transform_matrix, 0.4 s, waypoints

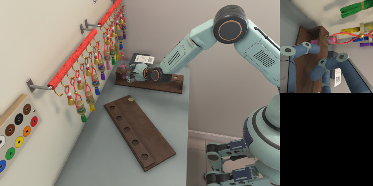R 672 -168 891, 75 -52 -41, -23 -79 57, 33, tips 0 -23 137, -18 -11 95, -25 14 146. Base. Camera 418 679 1564, 16 -70 -69, -97 -23 0
matrix: 0.623 -0.233 0.747 0.672 0.332 -0.785 -0.522 -0.168 0.708 0.574 -0.412 0.891; gripper: 0.033; thumb: 0.000 -0.023 0.137; index: -0.018 -0.011 0.095; middle: -0.025 0.014 0.146
base: 0.000 0.000 0.000

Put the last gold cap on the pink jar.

matrix: 0.806 0.151 0.573 0.612 0.391 -0.861 -0.324 -0.065 0.445 0.485 -0.753 0.854
